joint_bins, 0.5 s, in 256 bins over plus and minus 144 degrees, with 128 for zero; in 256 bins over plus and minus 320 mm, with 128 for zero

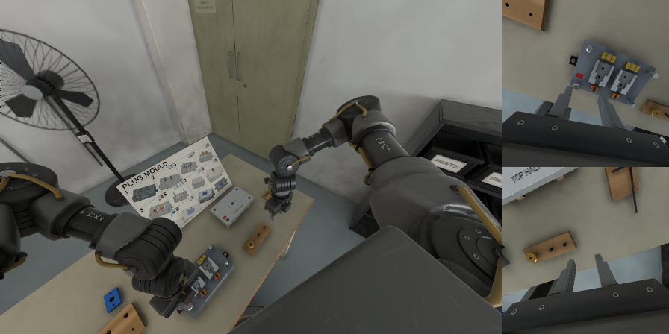R joints 91 43 -123 120 -61 -14 -33, 402 -299 107, -2 0 -100, 28 -96 0, 36. L joints 90 1 -119 133 -68 -19 69, 291 83 128, -2 -1 -100, 52 -85 0, 48. Torso joints 832. Base. Camera 123 -38 732, 65 -33 -69, -45 -89 0

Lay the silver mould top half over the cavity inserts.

124 119 134 94 126 148 149 204 126 130 133 104 134 137 139 210 128 128 128 128
